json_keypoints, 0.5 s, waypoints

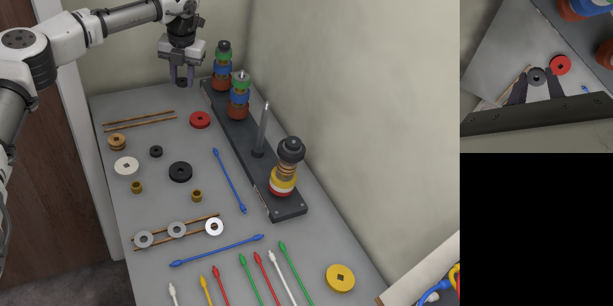R 873 203 905, 1 0 -100, 41 -91 0, 33. Base. Camera 250 -369 1555, 57 36 -74, 61 -79 8
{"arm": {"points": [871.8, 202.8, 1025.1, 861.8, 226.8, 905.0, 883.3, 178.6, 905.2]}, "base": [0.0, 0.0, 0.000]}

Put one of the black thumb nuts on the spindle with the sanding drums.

{"arm": {"points": [875.3, 113.2, 1102.5, 858.1, 124.6, 982.4, 893.6, 101.2, 982.6]}, "base": [0.1, 0.0, 0.000]}
